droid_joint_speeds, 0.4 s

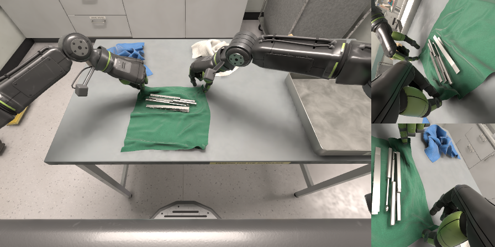R joints 87 33 -102 91 76 -40 17, 544 -51 851, 1 1 -100, 67 74 1, 17, tips 14 25 124, 16 69 126, 6 44 74, -10 40 66, -21 39 59. L joints 59 46 -59 92 94 -62 -71, 529 155 864, 36 -7 -93, 12 99 -3, 0, tips 15 -39 125, 17 -52 126, 6 -45 63, -10 -43 56, -22 -42 51. Torso joints 372. Base. Head 0 58. Camera 92 1 1326, 53 0 -85, 0 -100 0

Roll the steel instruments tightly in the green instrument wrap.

[-0.06, 0.00, -0.01, -0.01, -0.08, 0.06, 0.03, 0.83, 0.000, 0.000, 0.000, 0.000, 0.000, 0.000, 0.000, 0.000, 0.000, 0.000, 0.000, 0.000, 0.000, 0.000, 0.000, 0.00, 0.00, 0.00, 0.00, 0.00, 0.00, 0.00, 1.00, 0.000, 0.000, 0.000, 0.000, 0.000, 0.000, 0.000, 0.000, 0.000, 0.000, 0.000, 0.000, 0.000, 0.000, 0.000, 0.000, 0.000, 0.000, 0.000, 0.00, 0.00]
